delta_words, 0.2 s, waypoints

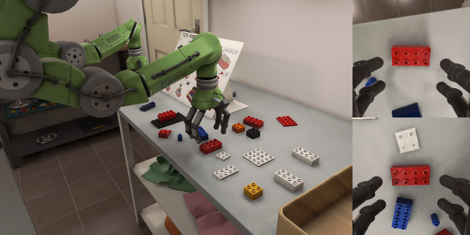R 69 414 730, 0 100 1, -86 0 -51, 76, tips 18 -46 146, 18 46 146, -18 46 146, -18 -46 146. L -194 413 1185, 0 100 1, 93 0 37, 76, tips 19 46 147, 18 -46 147, -18 -45 147, -18 46 147. Base. Camera 469, -3 44 90, 100 7 0

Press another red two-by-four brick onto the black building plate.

R open 1t500500500i500500500m500500500r500500500 L down 9 tipnear 1 ccw 1 open 1t500500500i500500500m500500500r500500500 B500500500
